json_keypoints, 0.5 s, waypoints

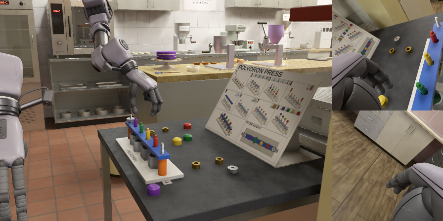R 620 59 124, 0 0 -100, 100 0 0, 96, tips 15 -12 123, 26 105 124, 5 106 125, -16 106 122, -40 102 103. L 171 420 130, 0 0 -100, -67 -74 0, 50, tips 15 -14 124, 23 -79 125, 5 -79 126, -11 -40 65, -27 -38 59. Base. Camera 1143 117 397, -90 35 -25, 36 93 0
{"right": {"points": [620.2, 58.7, 243.8, 562.4, 58.7, 123.7, 678.4, 58.6, 123.9], "thumb": [15.0, -12.0, 123.1], "index": [25.9, 105.4, 124.4], "middle": [5.0, 106.3, 125.3], "ring": [-16.1, 106.2, 121.7], "little": [-39.7, 102.0, 103.2]}, "left": {"points": [171.2, 420.3, 250.0, 147.8, 394.3, 130.0, 194.9, 446.0, 130.0], "thumb": [15.5, -14.1, 124.1], "index": [23.4, -79.0, 125.1], "middle": [5.0, -78.9, 125.6], "ring": [-11.3, -40.2, 65.5], "little": [-27.0, -37.6, 59.0]}, "base": [0.0, 0.0, 0.000]}

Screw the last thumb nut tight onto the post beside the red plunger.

{"right": {"points": [619.9, 58.8, 243.6, 561.9, 58.9, 123.6, 677.9, 58.8, 123.6]}, "left": {"points": [349.1, 479.3, 244.0, 329.6, 451.1, 123.8, 369.0, 508.4, 124.1], "thumb": [15.5, -14.7, 124.3], "index": [23.7, -78.9, 125.6], "middle": [5.0, -79.0, 125.6], "ring": [-11.6, -40.6, 65.1], "little": [-27.2, -37.4, 59.4]}}
